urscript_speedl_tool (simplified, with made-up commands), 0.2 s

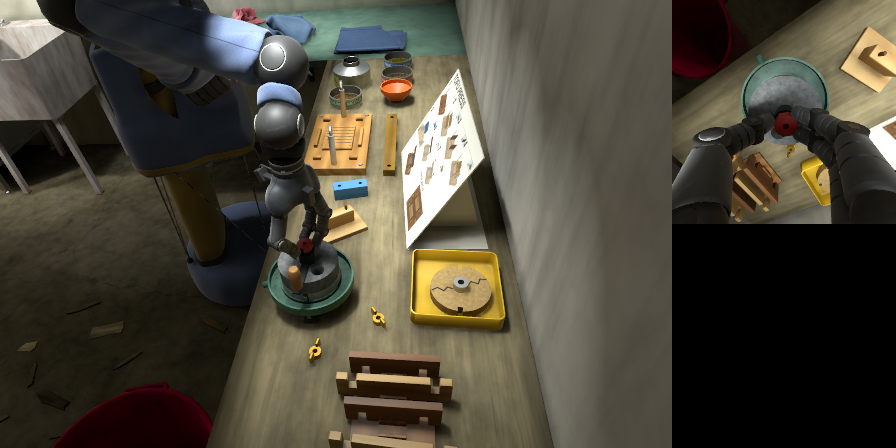R -124 630 649, 0 100 0, 65 0 76, 22, tips 0 -24 176, 15 19 177, -15 23 178. Base. Camera 796, -6 67 74, 100 9 0

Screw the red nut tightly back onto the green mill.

speedl(in_tool([0.000, 0.000, 0.000, 0.01, -0.02, -0.03]), a=5)
rq_move(210)
set_thumb([0.000, -0.017, 0.002])
set_index([0.000, 0.015, 0.002])
set_middle([0.000, 0.015, 0.002])
set_base([0.000, 0.000, 0.00])
